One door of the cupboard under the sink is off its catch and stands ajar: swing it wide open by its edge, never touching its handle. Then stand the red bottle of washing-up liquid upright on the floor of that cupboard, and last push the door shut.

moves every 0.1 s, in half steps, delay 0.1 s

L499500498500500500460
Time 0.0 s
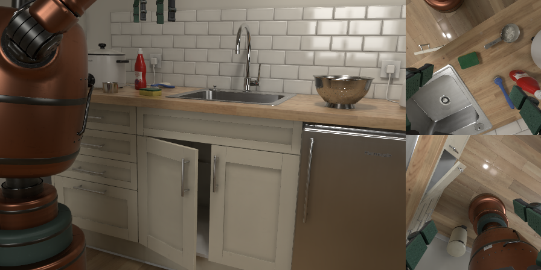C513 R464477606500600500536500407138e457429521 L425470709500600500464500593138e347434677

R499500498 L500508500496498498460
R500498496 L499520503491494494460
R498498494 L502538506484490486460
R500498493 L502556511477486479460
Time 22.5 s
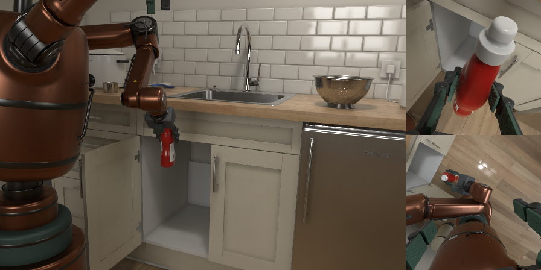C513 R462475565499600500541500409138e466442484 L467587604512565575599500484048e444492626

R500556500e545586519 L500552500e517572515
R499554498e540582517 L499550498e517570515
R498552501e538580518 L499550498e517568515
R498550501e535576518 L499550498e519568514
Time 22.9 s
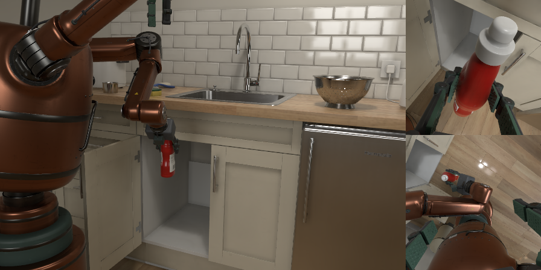C513 R462485565499600500541500409138e473457487 L467597604512565575599500484048e447505628

R500550500e532572517 L500550500499500503500e519568514
R499552498e529568515 L499548498e519568514
R497552499e526564512 L499550498e519570514
R498554501e523558509 L499550498e519570511
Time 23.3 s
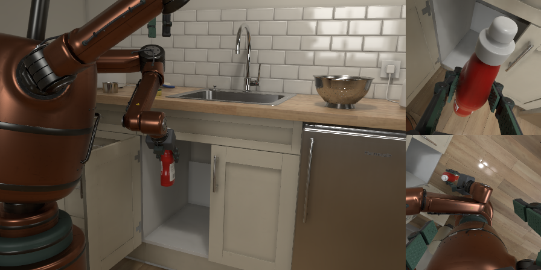C513 R463494565499600500541500409138e479469489 L467606604511566574599501484048e450517631

R498552501e520554506 L500550500e519568511
R497548499e518550505 L498546501e519564511
R499546498e518550505 L500546500e519564511
R497546499e518550505 L500544500e521566510
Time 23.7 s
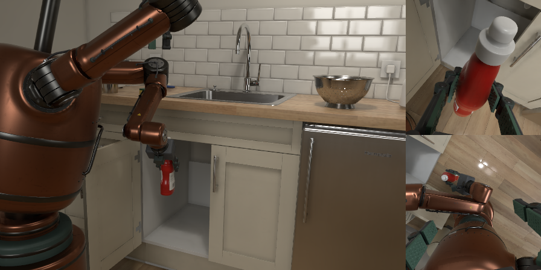C513 R463503565499600500541500409138e482478490 L467615604511566575599501484048e454528633

R497548499e520552506 L499546498e522570512
R497550499e521552508 L499546498502500499500e522572512
R497544499e519550507 L497542499e521570510
R494534499e515544509 L499532498e521560510
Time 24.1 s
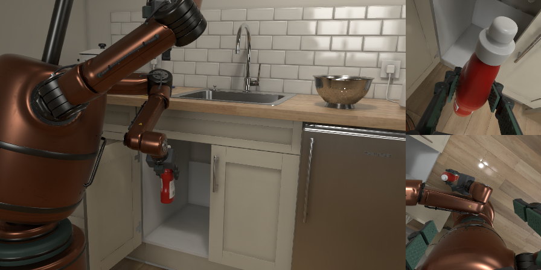C513 R462512565499600500541500409138e485487491 L468624604511566575599501484048e457541635

R493520497e510530508 L499518498e517538508
R493508497499500498500
hold
L497496499499500498500
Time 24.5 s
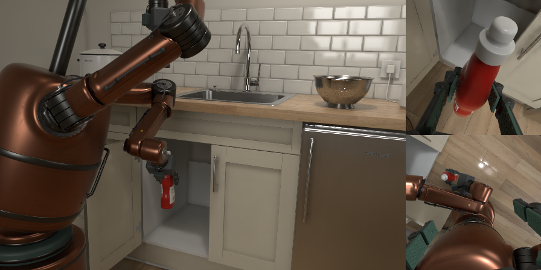C513 R462515565499600500541500409138e486490493 L468627604512565575599501484048e459546636

R498502501
R501504502
L499500498
L498506497e501500490
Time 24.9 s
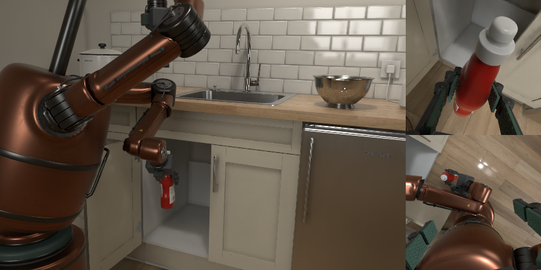C513 R462515565500600499541500409138e486490493 L467627604512565575599500484048e459546636

L497526488500498500500e505498471
L497552481500496500500e509496447
L496580472500494500500e511494417
L498602468500494500500e509496395
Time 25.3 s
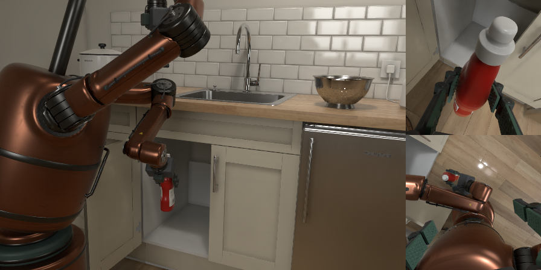C513 R462515565500600499541499409138e487490493 L467633603511565575599500486048e461545629

L497618466500492500500e503514389
L498626468497492499500e497550410
L500630474497492499500e491584437
L501632483497494499500e484604460
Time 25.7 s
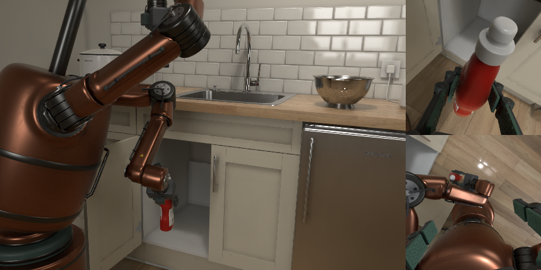C513 R462515565500600499541499409138e487490493 L467653597507564576600501491048e460552612

L505634492497494499500e479610471
L505632504497494499500e474616488
L510630522
L514624544497496499500
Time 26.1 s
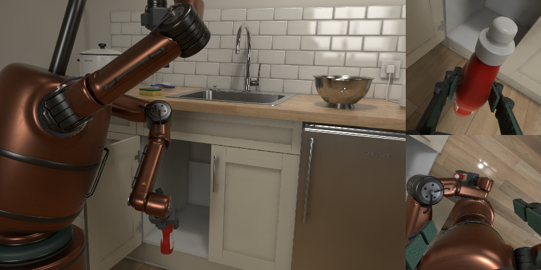C513 R462515565500600499541499409138e487490493 L468677596503564576600501496048e456572608

L520612568499498498500
L524594586
L527572606e480556572
L530552621e479548601
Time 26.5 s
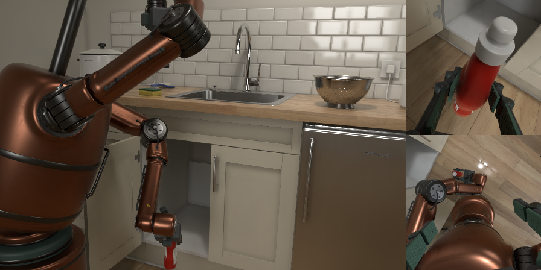C513 R462515565500600499541500409138e486490493 L471696607502564576600500497048e451586613

L529532631e482532613
L530516635500502500500e482520616
L531504637500504500500e486502611
L531498637500504500500e484494608
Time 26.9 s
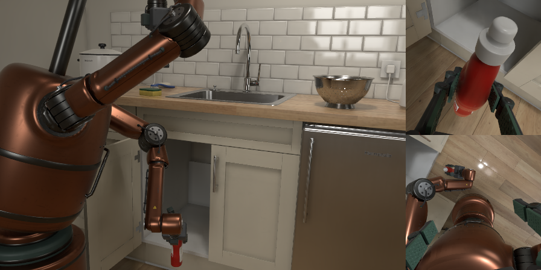C513 R462515565500600499541500409138e487490492 L477702629502565576600500497048e448590632

L530496635500504500500e483488596
L530496633500504500500e473496595
L531496634500504500500e471498588
L530502635500506500500e471498578
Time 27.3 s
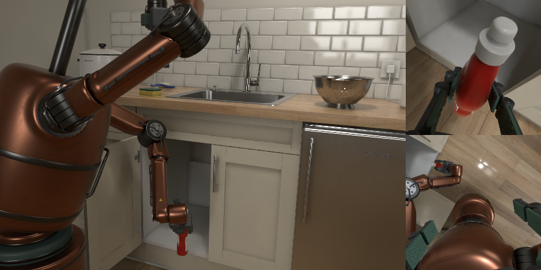C513 R462515565500600500541500409138e486490492 L482702652504565576600501494048e444589649

L531504634e472500568
L530510628501504497500e465510560
L526514619501504497500
L525520605
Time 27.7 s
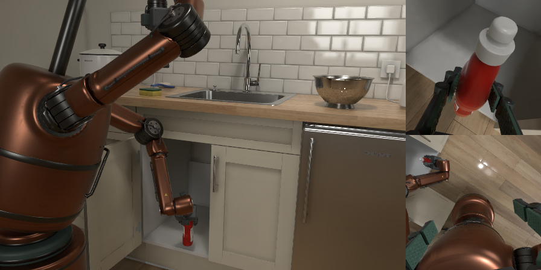C513 R462515565500600499541500409138e487490492 L488704675506565576600500492048e439591659

L521524584500504500500
L517528563
L510530538
L507524522
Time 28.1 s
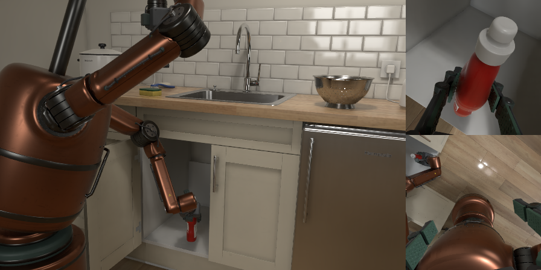C513 R462515565500600499541500409138e486490493 L491709690507565576600501491048e435595660

L504514507
hold
hold
hold
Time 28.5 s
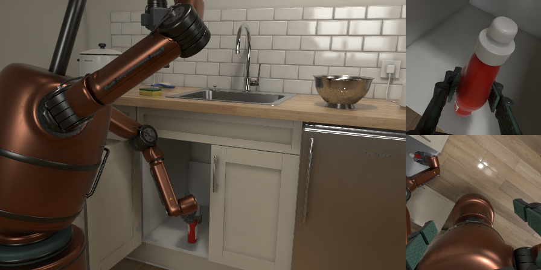C513 R462515565500600499541499409138e486490493 L492712692507565576600500490048e435598658

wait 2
L499498498
L499502498
L500508500
L500512500e487524494
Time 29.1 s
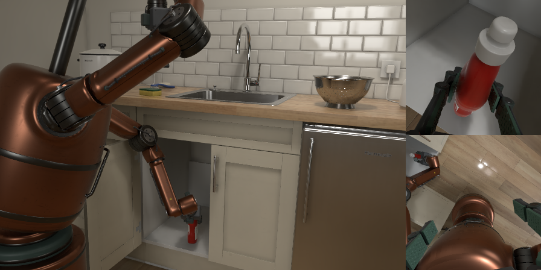C513 R462515565500600499541499409138e487490493 L492712692507565576600500490048e434599657

L500512500
L499510498
L500508500
L500510500
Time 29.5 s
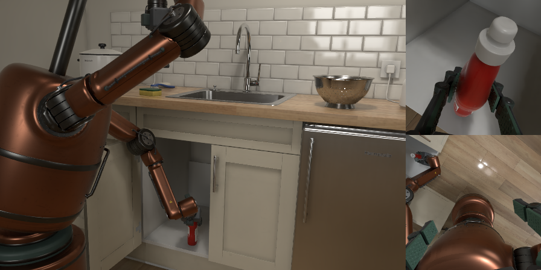C513 R462515565500600499541500409138e487490493 L492715692507565576600500490048e432602656

L499496498
hold
hold
hold
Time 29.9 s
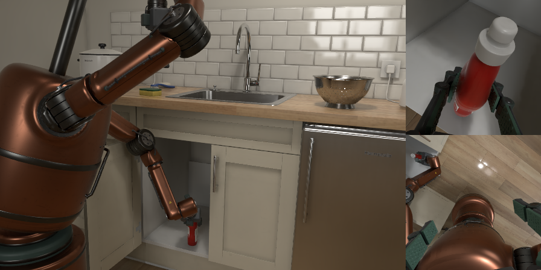C513 R462515565500600499541499409138e487490493 L492715692508565576599500490048e432602656

hold
hold
L501498502500500500519
hold
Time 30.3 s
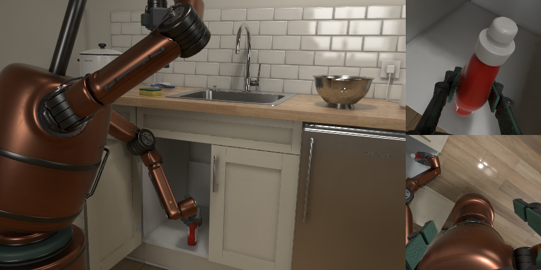C513 R462515565500600499541500409138e487490493 L492714692507565576600500490050e432602656

hold
hold
hold
hold
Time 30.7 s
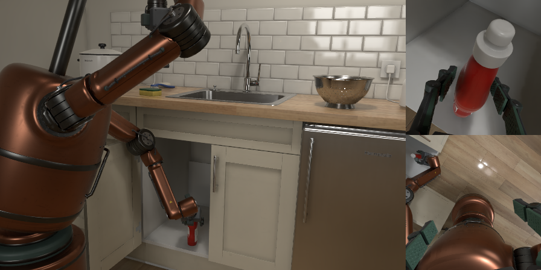C513 R462515565500600499541500409138e487490493 L492715692507565576600500490067e432602656

L498498497500500500524
L496490483
L495478465
L490466447
L482460435500498500500
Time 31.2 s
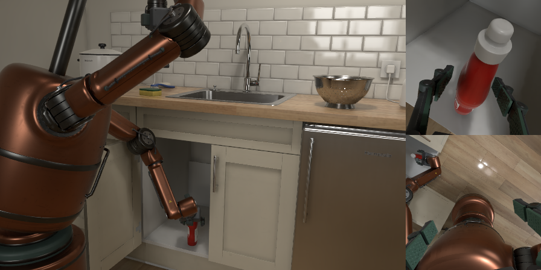C513 R462515565500600499541500409138e487490493 L491713689507565576599500490087e434599658

L474454419501494502500
L466448410502492503500
L458444401503490505500e525470491
L451444401503490505500
